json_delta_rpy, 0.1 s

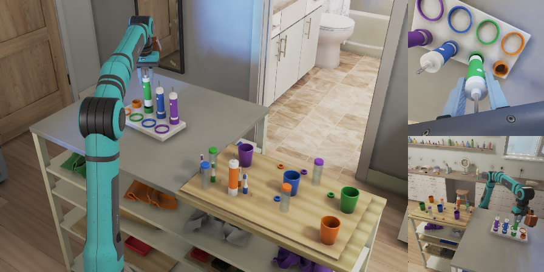R 747 318 1045, 0 -1 -100, -46 89 0, 30. Base. Camera -548 -732 1856, 72 43 -55, 51 -86 -1

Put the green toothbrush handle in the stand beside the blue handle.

{"arm": {"position": {"x": 0.0, "y": 0.1, "z": -3.5}, "rotation": {"roll": 0.2, "pitch": 0.0, "yaw": -0.3}, "grip": 0.21}}
